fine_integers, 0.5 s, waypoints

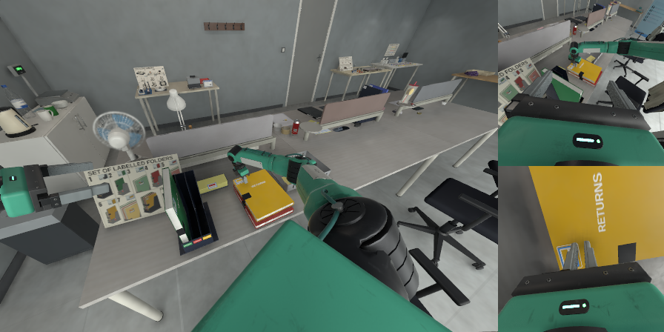R 622 -573 78, -13 -17 -98, -94 33 7, 13. L 577 -22 520, 4 -93 -36, -100 -5 2, 110. Base. Camera 116 -63 791, 52 -56 -64, -73 -68 0
62181,-57339,7825,16990,-23888,993,1307,57729,-2193,51958,15278,-14290,10283,11000,0,0,0

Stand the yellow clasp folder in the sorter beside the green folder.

53805,-58618,8565,16534,-24142,5836,1307,57596,-2207,52030,15269,-14300,10308,11000,-53,13,2
